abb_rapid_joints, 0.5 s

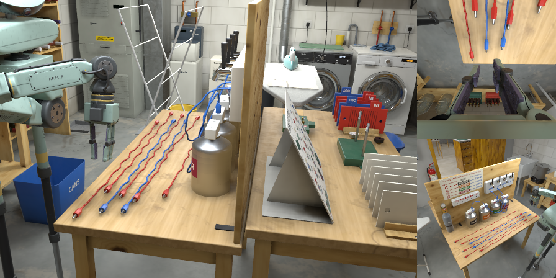R joints 97 109 -64 128 111 -104 125, 518 -196 986, 0 -20 -98, 100 1 0, 27. Torso joints 614. Base. Camera 996 -1207 1458, -15 92 -36, 98 17 3
MoveAbsJ [96.7,108.7,-64.0,128.1,111.1,-104.5,125.4], vmax, fine, tool0;
g_MoveTo 27.3;
Set_torso [614.1];
Set_base [0.0,0.0,0.0];

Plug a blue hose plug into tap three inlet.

MoveAbsJ [96.8,108.6,-64.0,128.1,111.0,-104.5,125.4], vmax, fine, tool0;
Set_base [0.0,-16.4,0.0];
